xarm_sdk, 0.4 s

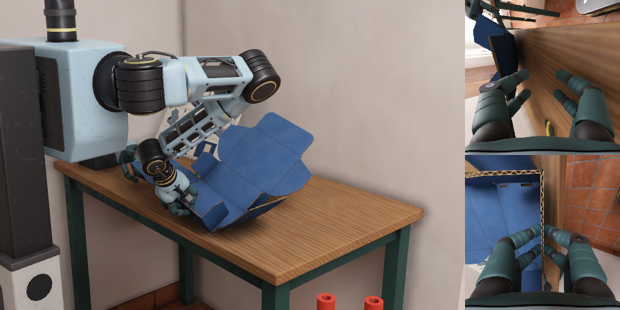R 342 -52 69, 60 19 -78, -80 22 -56, 0, tips 19 -6 129, 19 6 130, -19 6 130, -19 -6 130. L 475 285 59, -7 -86 -50, 4 50 -87, 38, tips 19 27 131, 19 -27 131, -19 -27 131, -19 27 131. Base. Camera -605 -1077 611, 71 64 -28, 67 -74 0
right.set_servo_cartesian([342.4, -52.1, 69.2, -144.0, 16.2, -93.9])
right.set_gripper_position(0)
right.move_thumb(18.7, -6.3, 129.2)
right.move_index(18.6, 6.1, 129.8)
right.move_middle(-18.6, 6.1, 130.0)
right.move_ring(-18.6, -6.4, 130.0)
left.set_servo_cartesian([474.9, 284.6, 59.4, -119.8, 0.0, 175.3])
left.set_gripper_position(288)
left.move_thumb(18.6, 27.0, 130.7)
left.move_index(18.6, -27.0, 130.6)
left.move_middle(-18.6, -27.3, 130.9)
left.move_ring(-18.6, 26.6, 130.5)
base.move(0.0, 0.0, 0.0)

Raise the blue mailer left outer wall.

right.set_servo_cartesian([344.0, -44.1, 56.7, -144.1, 8.6, -93.9])
right.move_thumb(18.7, 14.6, 116.1)
right.move_index(18.6, -26.9, 105.3)
right.move_middle(-18.6, -27.0, 105.6)
right.move_ring(-18.6, 26.5, 106.0)
left.set_servo_cartesian([472.8, 248.3, 58.9, -120.5, -0.1, 176.0])
left.set_gripper_position(289)
left.move_thumb(18.6, 27.1, 130.7)
left.move_index(18.6, -26.7, 130.5)
left.move_ring(-18.6, 26.7, 130.4)
